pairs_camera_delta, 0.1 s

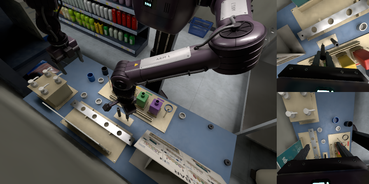R -315 -129 598, -4 54 84, 56 -68 46, 92. L -58 100 634, -4 54 84, -48 -75 45, 16. Base. Camera 719, 4 -54 -84

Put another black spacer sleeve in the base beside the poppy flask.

R: position x=+43 y=+42 z=+8 rotation rx=-0.9 ry=+11.6 rz=+18.1 grip=-21 | L: position x=+14 y=-12 z=-18 rotation rx=+0.4 ry=-4.0 rz=-6.4 grip=-16 | base forward=+0 left=+0 turn_left=+0.0
